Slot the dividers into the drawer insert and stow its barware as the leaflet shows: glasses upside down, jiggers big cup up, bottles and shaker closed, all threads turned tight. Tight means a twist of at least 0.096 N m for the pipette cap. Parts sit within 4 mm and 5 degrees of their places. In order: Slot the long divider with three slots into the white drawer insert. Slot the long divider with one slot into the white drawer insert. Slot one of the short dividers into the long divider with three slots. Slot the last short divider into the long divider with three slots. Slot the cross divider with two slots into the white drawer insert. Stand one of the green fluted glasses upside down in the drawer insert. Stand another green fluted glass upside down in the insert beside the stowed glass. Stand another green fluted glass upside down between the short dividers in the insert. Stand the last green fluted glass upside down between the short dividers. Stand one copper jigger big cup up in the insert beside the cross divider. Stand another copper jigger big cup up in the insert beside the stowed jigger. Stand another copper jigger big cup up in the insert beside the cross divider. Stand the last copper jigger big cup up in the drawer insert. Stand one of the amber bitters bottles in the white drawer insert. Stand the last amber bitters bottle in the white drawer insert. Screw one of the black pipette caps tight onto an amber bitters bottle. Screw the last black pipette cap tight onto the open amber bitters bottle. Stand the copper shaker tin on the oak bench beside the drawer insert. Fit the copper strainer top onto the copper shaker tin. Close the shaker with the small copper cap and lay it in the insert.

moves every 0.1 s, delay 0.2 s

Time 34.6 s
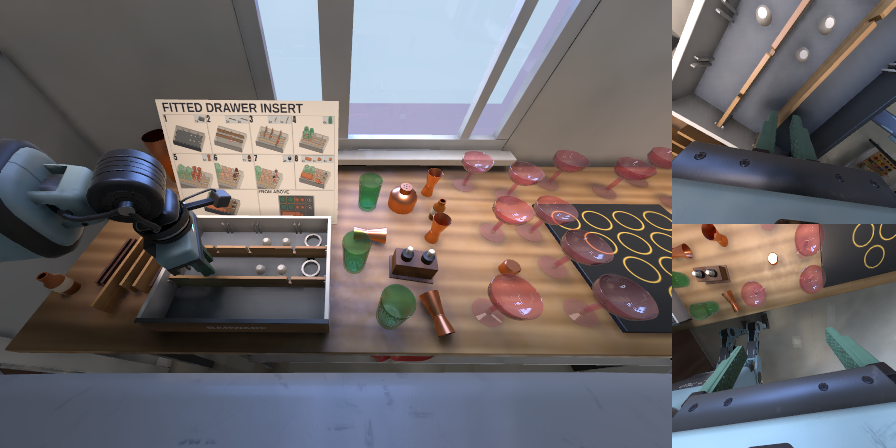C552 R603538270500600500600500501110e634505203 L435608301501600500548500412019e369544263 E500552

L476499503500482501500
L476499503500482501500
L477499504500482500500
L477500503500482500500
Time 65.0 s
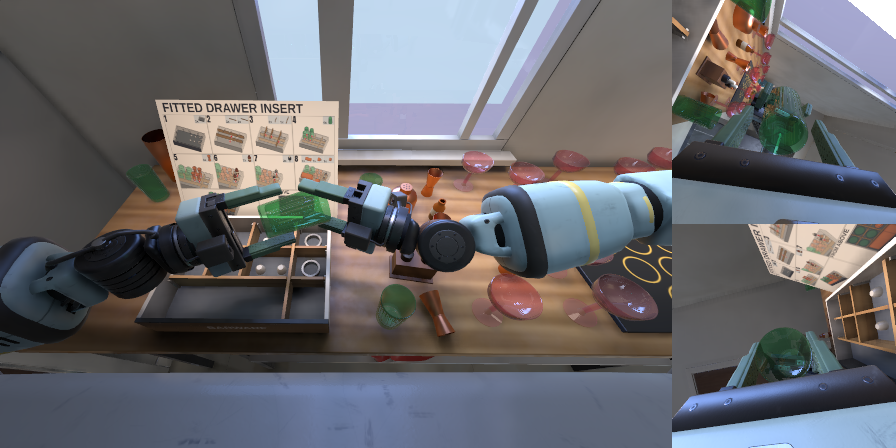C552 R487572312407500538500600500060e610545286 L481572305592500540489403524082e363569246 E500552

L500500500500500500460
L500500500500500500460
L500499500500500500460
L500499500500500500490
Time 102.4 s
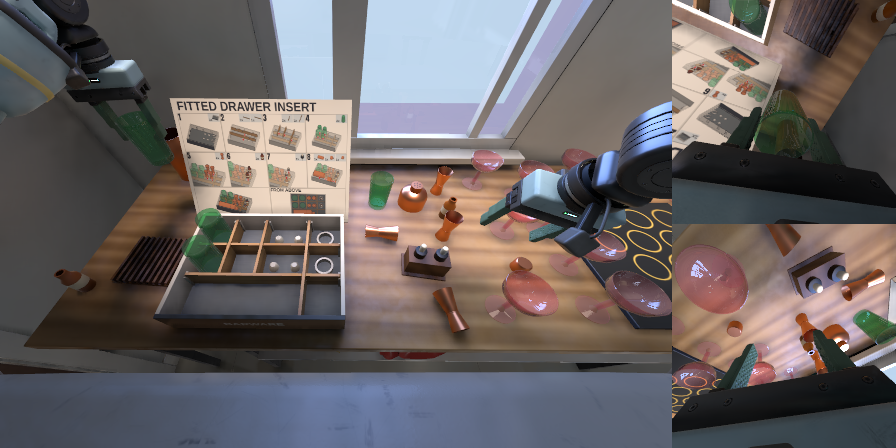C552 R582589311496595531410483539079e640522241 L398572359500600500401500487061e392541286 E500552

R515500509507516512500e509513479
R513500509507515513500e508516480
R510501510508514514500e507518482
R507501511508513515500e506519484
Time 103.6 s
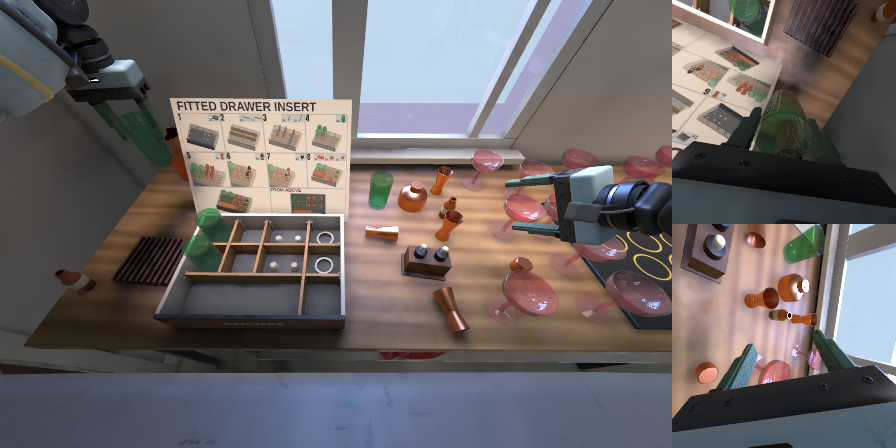C552 R588589326467567566473426562079e647546225 L397572359500600500401500486061e392541286 E500552

R473491517508499516500e496522513
R469489516508497516500e495521515
R466488515508496516500e494519518
R463485514508496515500e493516521
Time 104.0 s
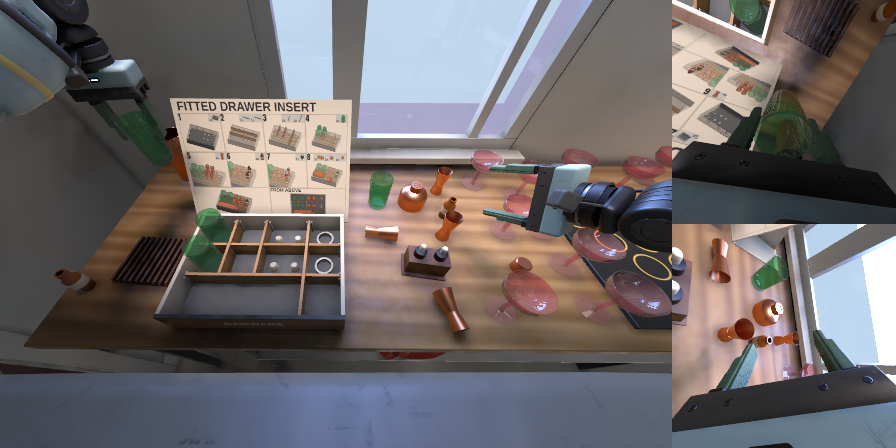C552 R577586335452548574495415552079e645558229 L398572359500600500401500486061e392541286 E500552

R461485511507494514500e492513523
R459483509507492513500e491509525
R458482507506492512500e490506527
R457481504506491511500e490502527
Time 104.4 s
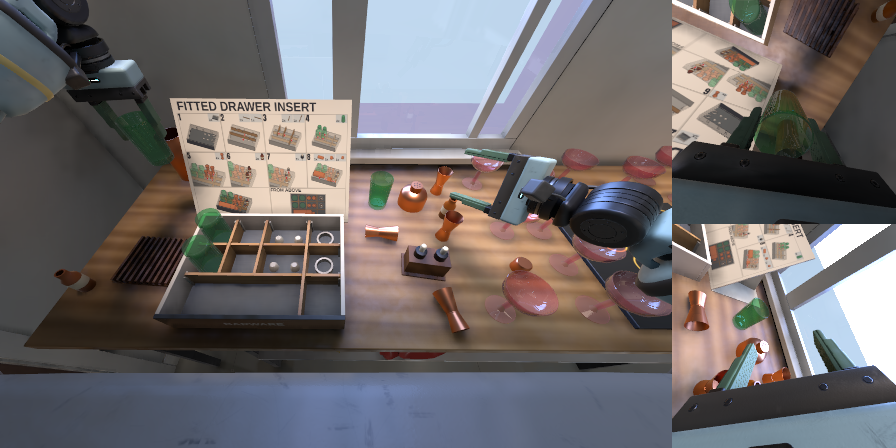C552 R558579341436524573514410542079e641566242 L398572359500600500401500487061e392541286 E500552

R457481500506490510500e488501527
R458481498506490509500e488498527
R458482495506489508500
R460483492505489506500
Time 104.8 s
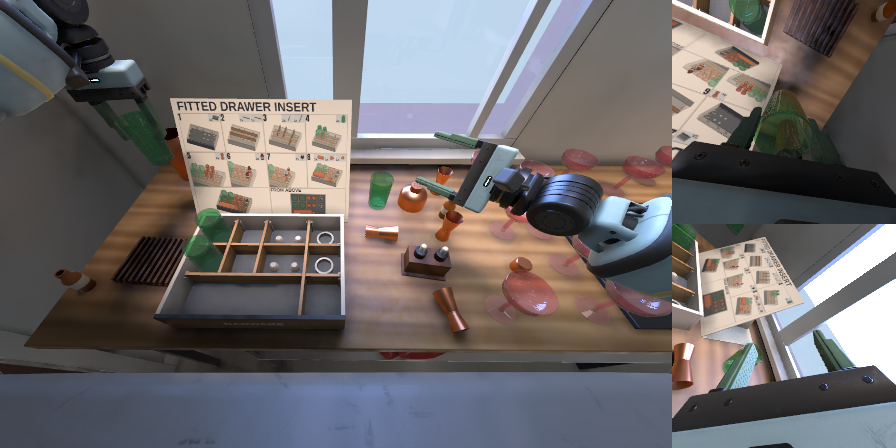C552 R539571342424506564524410536079e635567254 L398572359500600500401500487061e392541286 E500552

R462484491505489505500
R463486489505488504500
R466488487504488503500
R469490486504489502500
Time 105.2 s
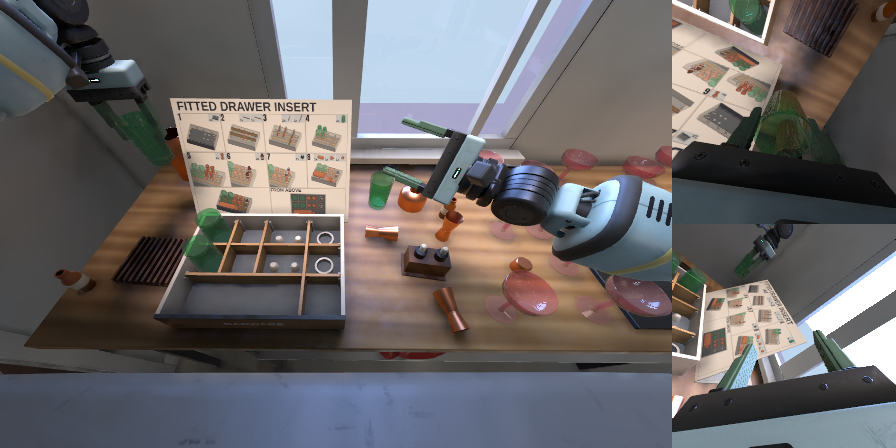C552 R524564339415495552526409533079e631564263 L398572359500600500401500487061e392541286 E500552

R472491486504489501500e488479519
R474492485504489500500e488476518
R477494485503490499500e487478516
R480497486503490498500e489479513
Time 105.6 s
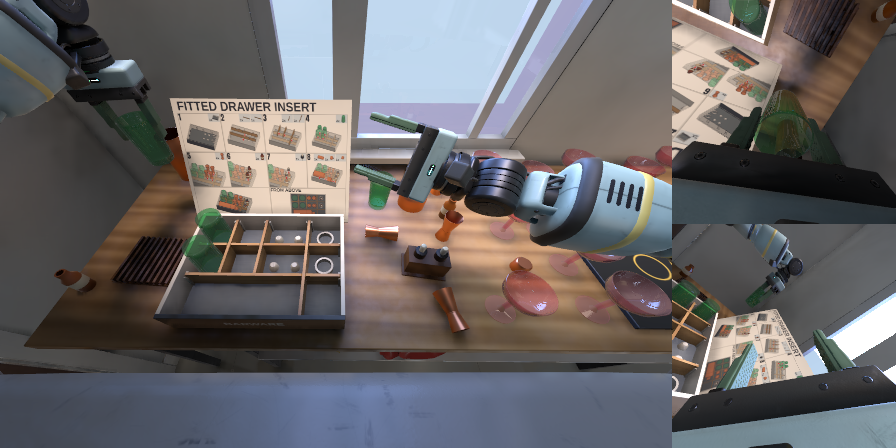C552 R509559333407489536524408532079e625556272 L398572359500600500401500487061e392541286 E500552

R483497487503491498500e490479511
R485498487503492498500e489481510
R487499488503492498500e489480509
R490500489502492497500e489480508
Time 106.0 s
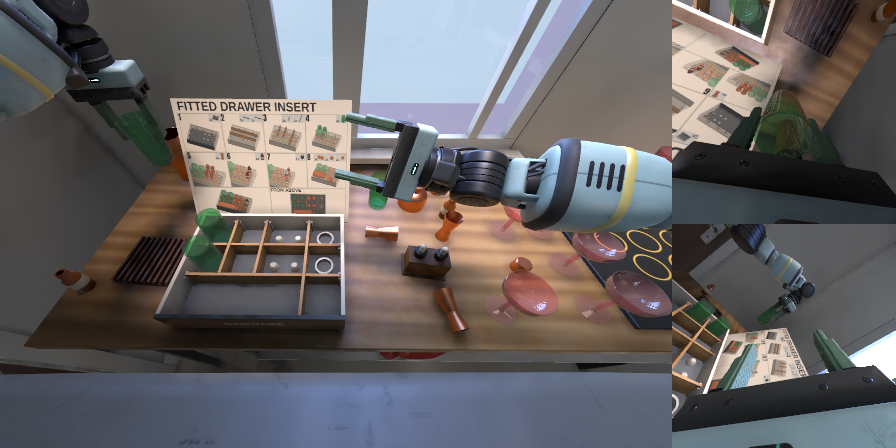C552 R500557327403489521517406531079e620547278 L398572359500600500401500487061e392541286 E500552

R492501490502493497500e491482506
R494501491502494497500e491482505
R495501492501495497500e493482503
R496502493501496497500e493486503
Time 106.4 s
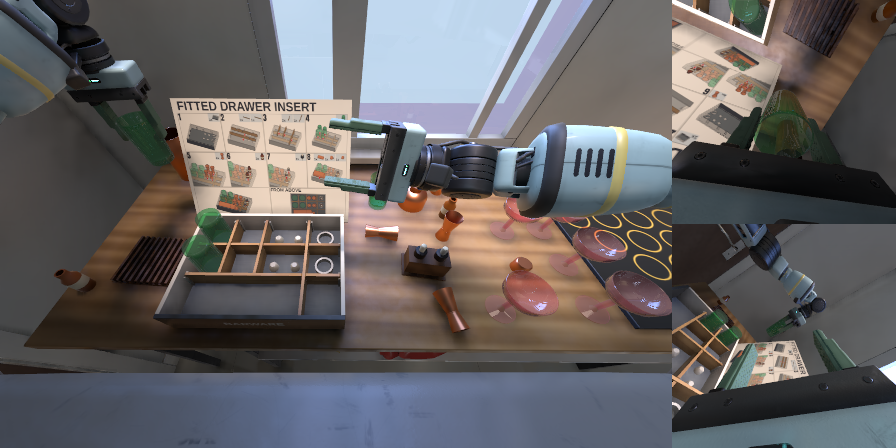C552 R496557322401493509510405528079e615539282 L398572359500600500401500486061e392541286 E500552

R497501495502496497500
R498503495501496497500
R499500496501497498500
R500501497501498498500e497491500
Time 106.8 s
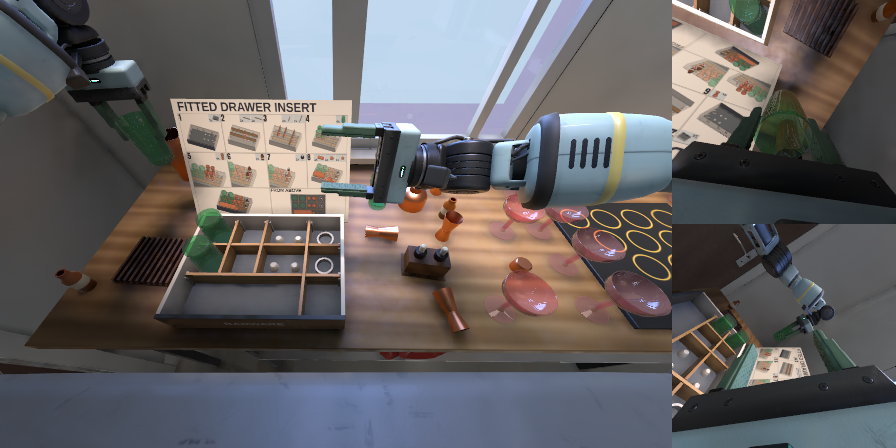C552 R494558319400497502504404527079e612532283 L398572359500600500401500487061e392541286 E500552

R500501498e495491501
R499500499e497497501
R499500499500499500500
hold
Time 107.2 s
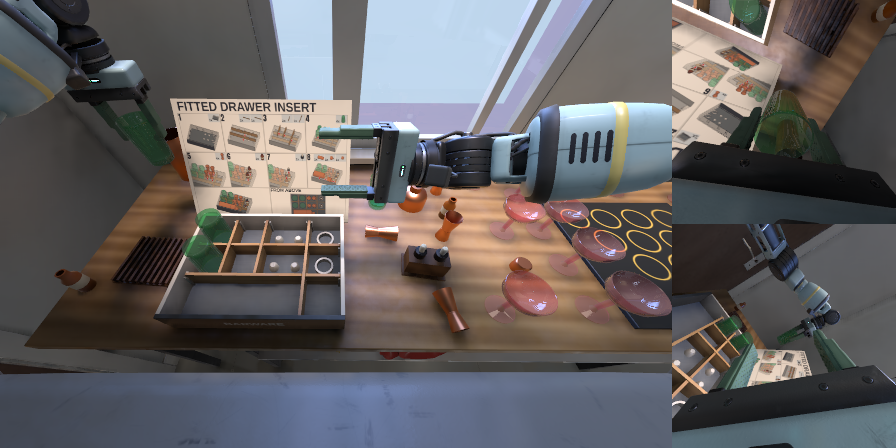C552 R494559318400500499500403526079e611528283 L398572359500600500401500487061e392541286 E500552

hold
hold
R500500500500500500503 L515499493501501492500
L530498486501501484500e483507489
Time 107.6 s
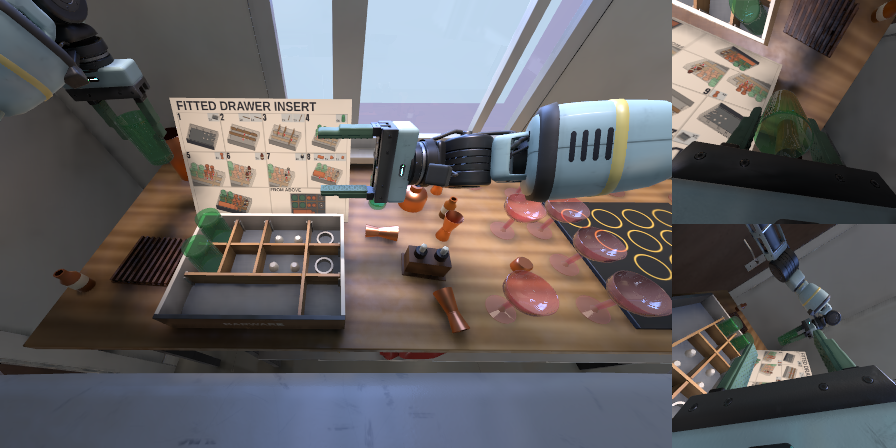C552 R493558317400500498500403526079e610528283 L398571359500600500401500486061e392541286 E500552

L534497483501501481500e481507487
L535496483501501481500
L535497483501502481500
L535495483501502481500
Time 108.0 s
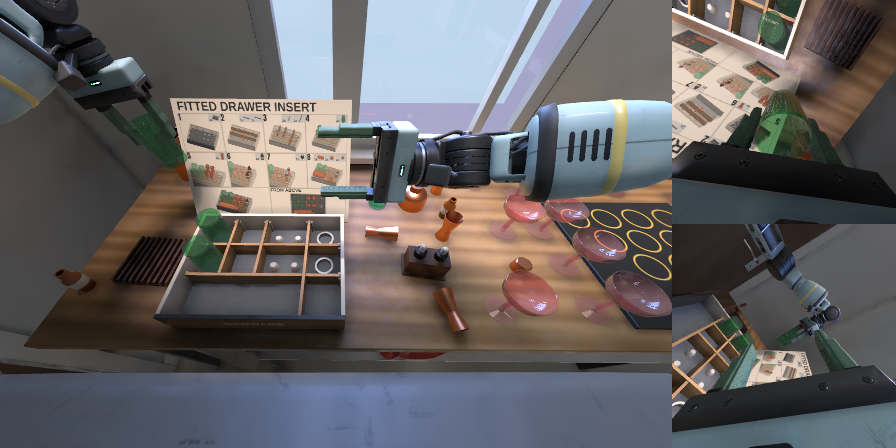C552 R493558317400500498500403526082e610528283 L408571354518598502402518488061e386544282 E500552

L534495483501501480500
L535494482501501480500
L534494482501502481500
L534494483501502481500
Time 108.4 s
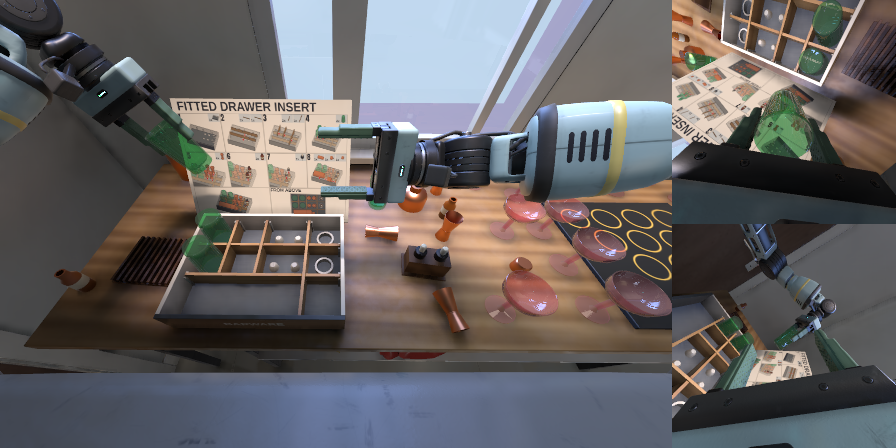C552 R493559317400500498500403526082e610528283 L423570347545589503411545490061e381552277 E500552

L534494483501501481500
L534494483501501480500
L533494483501502480500
L533494483501502481500
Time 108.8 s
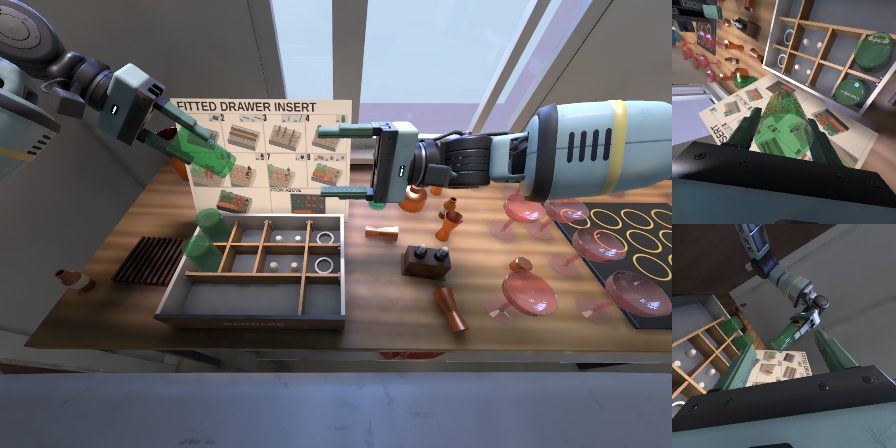C552 R493559317400500498500403526082e610528283 L438567340568573504427568493061e377560272 E500552

L532493483501502481500
L532493483501501481500
L532493483501501481500
L531493483501502481500
